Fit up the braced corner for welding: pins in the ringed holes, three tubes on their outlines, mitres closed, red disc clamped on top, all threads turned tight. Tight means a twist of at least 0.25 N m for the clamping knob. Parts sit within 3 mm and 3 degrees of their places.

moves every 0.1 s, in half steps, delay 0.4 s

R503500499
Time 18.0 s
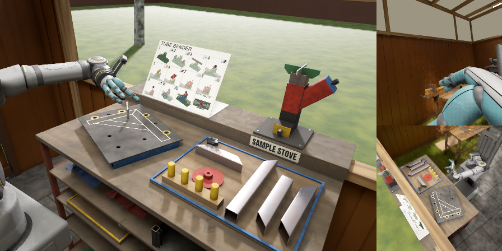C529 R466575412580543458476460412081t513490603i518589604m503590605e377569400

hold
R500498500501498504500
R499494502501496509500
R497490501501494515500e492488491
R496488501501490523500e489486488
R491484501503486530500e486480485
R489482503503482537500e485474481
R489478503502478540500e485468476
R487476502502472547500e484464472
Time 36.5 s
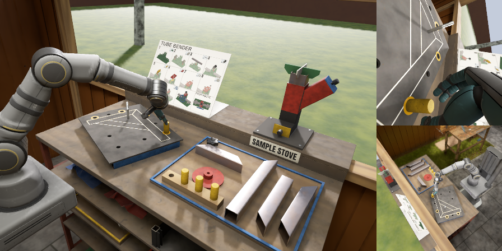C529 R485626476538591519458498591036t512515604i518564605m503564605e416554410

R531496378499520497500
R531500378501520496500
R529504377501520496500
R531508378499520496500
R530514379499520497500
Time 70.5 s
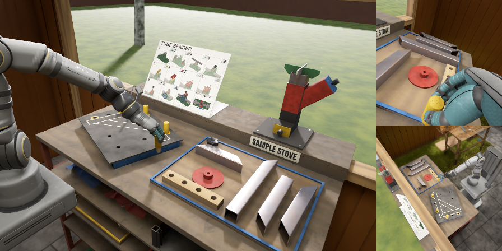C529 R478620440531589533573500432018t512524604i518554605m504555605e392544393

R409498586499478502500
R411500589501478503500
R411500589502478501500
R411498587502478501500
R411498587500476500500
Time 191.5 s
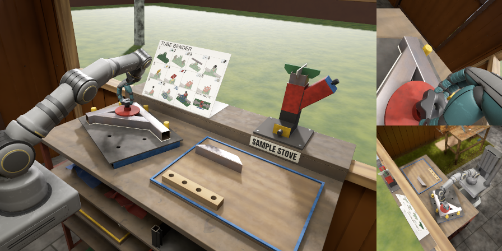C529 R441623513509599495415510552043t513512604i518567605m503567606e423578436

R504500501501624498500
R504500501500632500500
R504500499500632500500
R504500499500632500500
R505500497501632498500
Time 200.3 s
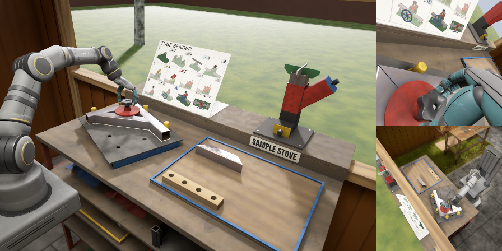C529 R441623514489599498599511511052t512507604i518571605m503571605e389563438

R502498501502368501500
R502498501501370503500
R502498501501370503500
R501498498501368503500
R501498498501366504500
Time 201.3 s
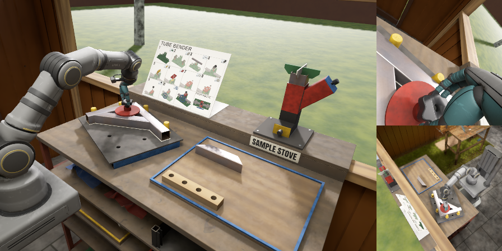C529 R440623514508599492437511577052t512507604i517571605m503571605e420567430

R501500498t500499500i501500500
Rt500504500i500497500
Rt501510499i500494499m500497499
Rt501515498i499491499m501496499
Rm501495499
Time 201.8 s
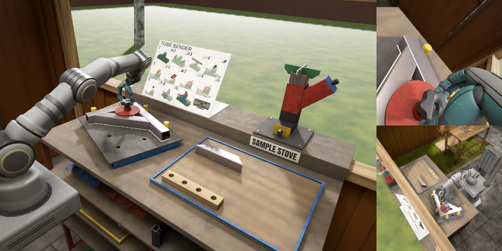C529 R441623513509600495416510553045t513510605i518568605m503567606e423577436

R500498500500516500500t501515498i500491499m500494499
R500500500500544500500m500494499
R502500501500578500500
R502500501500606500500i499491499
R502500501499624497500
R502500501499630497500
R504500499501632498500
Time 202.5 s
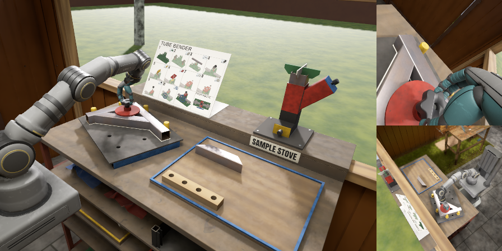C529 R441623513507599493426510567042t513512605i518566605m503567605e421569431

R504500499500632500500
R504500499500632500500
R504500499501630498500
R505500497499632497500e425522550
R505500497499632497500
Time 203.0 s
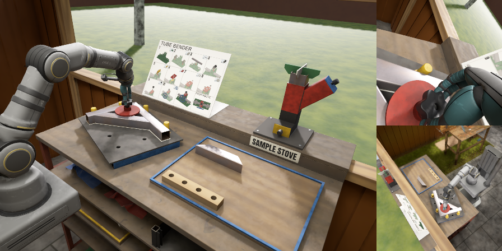C529 R441623514498599489518511598042t512512605i518567605m503567605e404555424

R505500497499632497500
R503498497499632497500
R503498497499622497500
R503500497499604497500
R501500496500574500500
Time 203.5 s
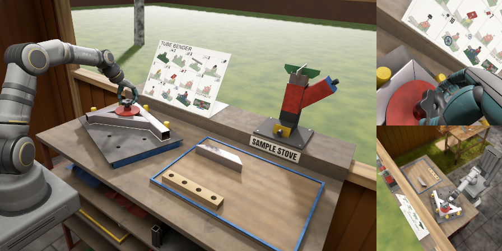C529 R441623514489599497594511532042t513512605i518567605m503567605e390561435

R501500498500540500500
hold
hold
hold
Rt500511498i499493499m500496499
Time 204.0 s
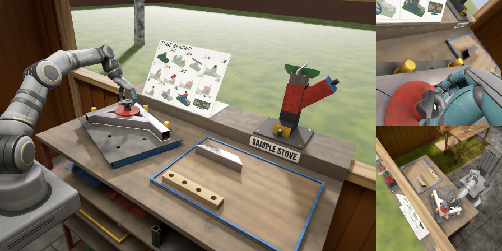C529 R441623514491599505587510451042t513512605i518566605m503566605e393578449

Rt500504500i500498500m500499500
R501498498t500499500i500501500m500501500
Rt500499500i500501500m500501500
Rt500498500i500502500m500502500
Rt500498500i500502500m500502500
Rt500497500i500503500m500503500
hold
R503500499500494500500
R503500499499470502500
R502498501499440502500t500501500
R500498500500408500500
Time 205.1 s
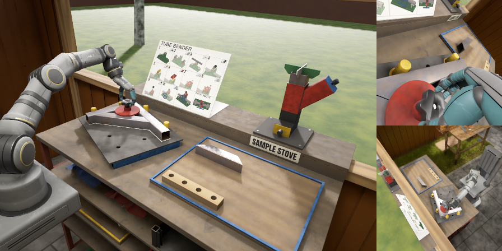C529 R441623514492600505586510449050t513508605i518570605m503570606e393578449

R500500500500388500500
R498500499502376501500
R500500500502372501500
R498500499502372501500
R500498500500372500500
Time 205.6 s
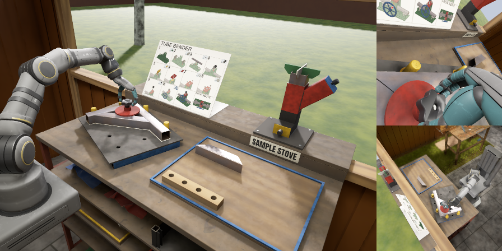C529 R441623514490599500599510490051t513508605i518571605m503571606e389565440

R500498500500372500500
R502498501501372503500
R501498498501372503500
R500498500501372503500
R500498500501372503500
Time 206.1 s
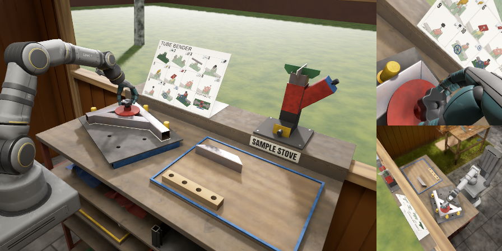C529 R440623513494599491558511580051t513508605i518571605m503571606e399554426

R503498499501374504500
R503498497501388504500
R504500495501410504500t500502500i500497500m500497500
R503500497499446502500t500505500i500495500m500495500
Rm500495500
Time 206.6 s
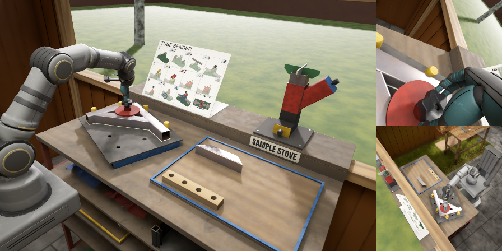C529 R440623514506599490460511591051t513508605i518571605m503571606e417563428

R501500498t500504500i499500500m500495500
R501500498500500500500t500502500i500498500m500499500
Rt500507499i500495499m500498499
Rt500513498i500491499m501496498
Rt500513498i499491499m501495498
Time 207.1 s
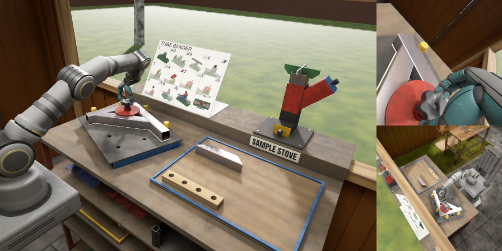C529 R441623513509599494420510559045t513510605i518569605m503568606e422574434

R501500498500504500500t500514498i499490499m500493499
R500498500500530500500
R502498501500560500500
R502498501500594500500t501514498
R502500501500616500500
R504500501500626500500
R504500499501630498500
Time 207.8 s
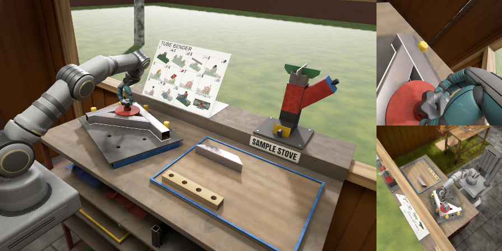C529 R441623513508599493427510567043t512512604i518567605m503567605e421569431

R504500499501630498500
R504500499501630498500
R505500497500630500500
R505500497498630499500
R506498496499632497500
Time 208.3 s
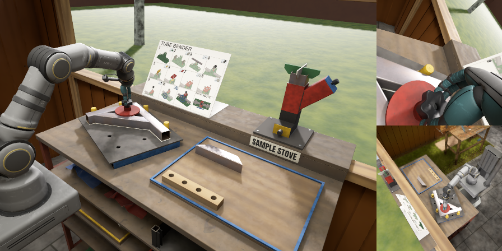C529 R441623514499599489513511599042t513512604i518567605m503567605e405555424

R505498497497630497500t505514498
R503498497499614497500
R503498499499592497500
R501498498501556498500
Rt508514498m500496499
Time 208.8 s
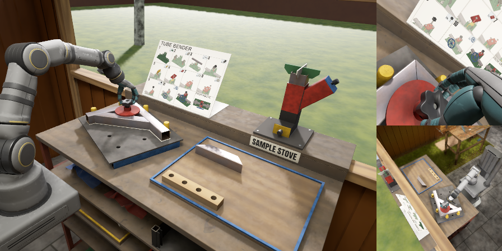C529 R441623514490599496592511537042t511512604i518567605m503567605e391560434

hold
R502498501499502502500t511515498
hold
Rt512515498
hold
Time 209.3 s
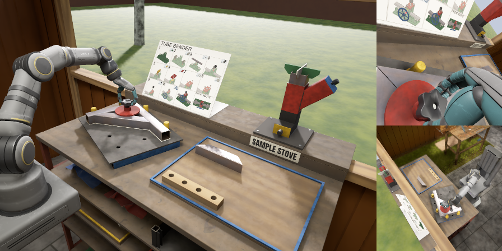C529 R441623514490600502599510486042t507512604i519566605m503566605e389567441

R503498499500520500500t513522496i498487498m500493499
R503498499500554500500t513526494i498485497m500492498
R503498499500564500500t513526494i498484497
R503498499500544500500
Rt515526494
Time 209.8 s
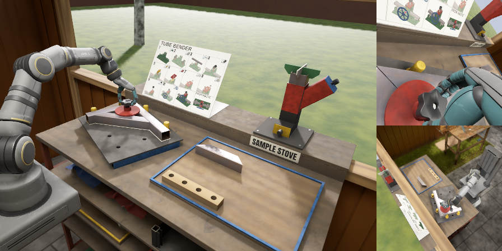C529 R441623513490599502598510485042t508512604i519566605m503566605e390568442

hold
Rt517526494
Rt512520497i498488498m500494499
Rt505507500i499496500m500498500
Rt500499500i500501500m500501500
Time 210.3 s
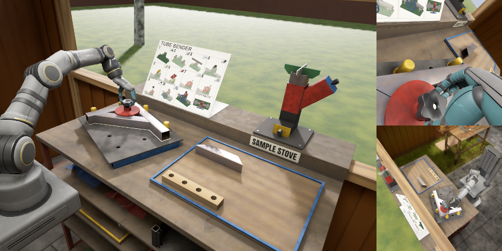C529 R441623514491600504590510457041t507512604i519566605m503566605e392575447

Ri500501500m500501500
Rt501499500i500502500m500502500
Rt501498500i500502500m500503500
Rt502495500i500505500m500505500
Rt505495500i499504500m500503500
Rt505498500i499502500
Rt504501501
R500500500500494500500
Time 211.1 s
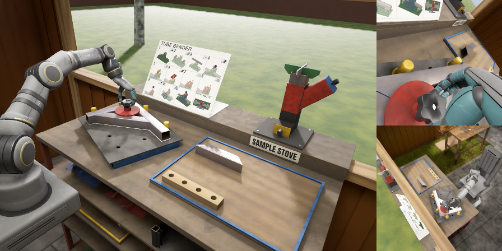C529 R441623514491600505589510456047t506509604i519568605m503569605e393575447

R502500501499458502500t502501500
R502498501499416502500
R500498500499384502500
R498500499502370501500
R498500499502372501500
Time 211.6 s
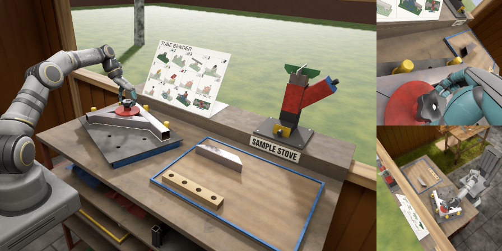C529 R441623514491600504590510458052t511507605i518571605m503571605e392573446

R498498499503384499500t500503500i500498500m500497500
R500498500501424498500t500506500i500492500m500495500
R502498501i500495500m500495500
R502500501500492500500t500505500i500499500m500495500
Rt500501500i499499500m500499500
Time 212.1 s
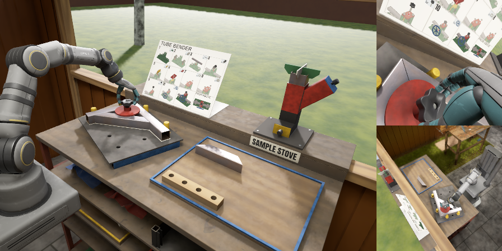C529 R441623514491599494587511549052t513507604i518571605m503571605e393556430

Rt501510499i499493499m500497499
Rt501520497i499487498m500494498
Rt502526495i500483497m501492498
R503498499499506502500i500484497
R503498499499534502500t502525494i500483497m501491498
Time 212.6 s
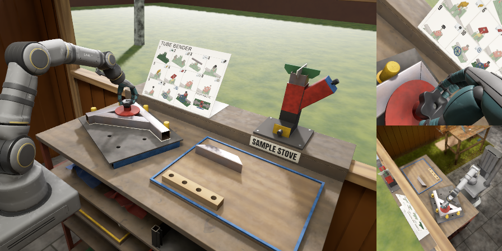C529 R441623514493600493573510568043t512511604i517567605m503566605e395555428

R503500499500562500500
R503498499501554498500t504525494
R503498499501530498500t509525495m499490498
Rt512526495i497485497m499489498
Rt513526494
hold
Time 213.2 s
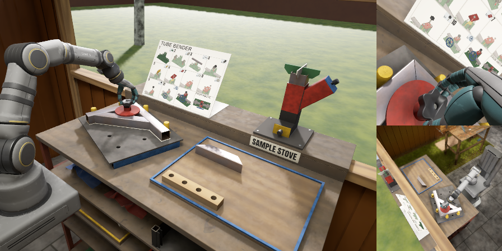C529 R441623514491600495588510546041t505512604i520565605m505567605e392557431

Rt508513499i498492499m499494499
Rt499500500i501500500m500499500
Rt499499500i500501500m500501500
Rt500499500i500502500m500502500
Rt500499500i499502500m500502500
Rt500498500i500502500m500503500
Rt503491500i499508500m500508500
Rt505487500i498514500m499513500
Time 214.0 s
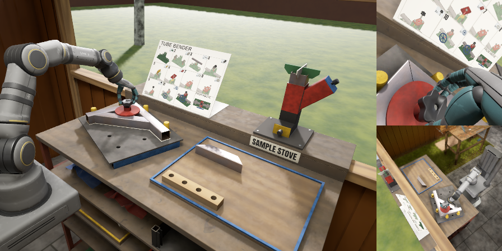C529 R441623514491600496590509543045t505510604i521567605m505569606e391558432

Rt505490500i498511500m499510500
Rt504495500m499504499
hold
Rt502500500i499500500m500499500
R503494499
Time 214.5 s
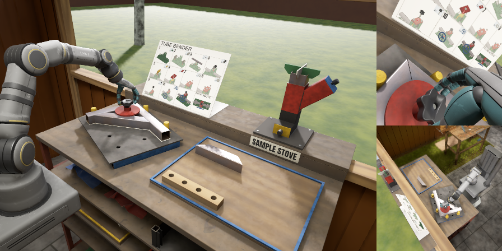C529 R441623514491600496590510542066t509500604i519578606m504579606e391558432

R503482499
R501464496
R498446493502500501500
R490430478509500497500
R481424454522500490500
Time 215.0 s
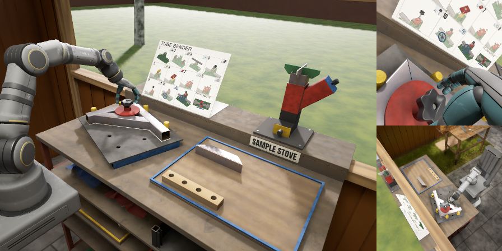C529 R441622514491600496590510542070t512498604i518581606m504581605e391557432

R471422432532500485500
R465424419537500484500
R467434426534498486500
R477450442527498488500
R486470464515500492500
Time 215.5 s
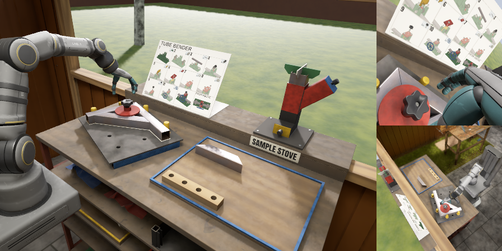C529 R438606507497600508590499543070t512498604i518581606m504581605e389549417

R495486484
hold
R502500501500500500500
R502500501
hold
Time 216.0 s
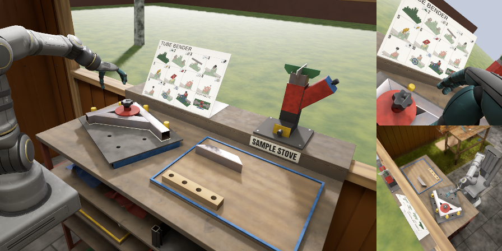C529 R432596495505596527589483542070t512498604i518581606m504581605e391544394

hold
hold
hold
R502500501
hold
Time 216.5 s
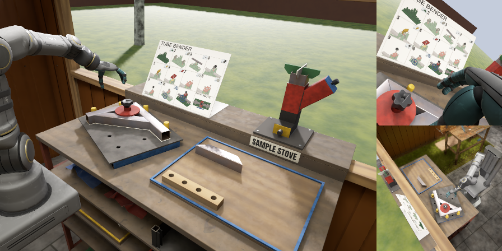C529 R432596495505596527589483542070t512498604i518581606m504581605e391544394

hold
hold
hold
hold
hold
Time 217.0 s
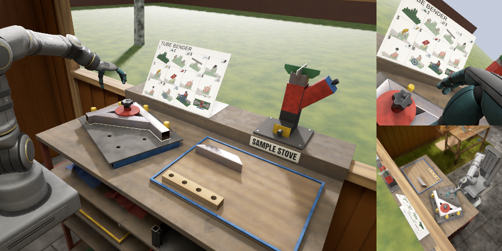C529 R432596495505596527589483542070t512498604i518581606m504581605e391544394

done
